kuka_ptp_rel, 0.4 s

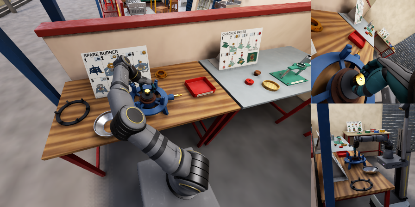R joints -55 58 -73 68 17 92 95, 517 50 963, 0 0 -100, -22 -98 0, 38, tips 13 14 104, 18 64 105, 3 64 105. Torso joints 489. Base. Camera 14 139 1456, 62 -17 -77, -27 -96 0

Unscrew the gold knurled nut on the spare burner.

PTP_REL {A1 -0.18, A2 -0.04, A3 -0.14, A4 0.28, A5 0.05, A6 -0.22, A7 0.34}
GRIP(28.3)
SET_thumb({thumb_x -0.2, thumb_y 4.7, thumb_z 0.0})
SET_index({index_x 0.0, index_y -4.0, index_z 1.0})
SET_middle({middle_x 1.0, middle_y -4.9, middle_z 0.0})
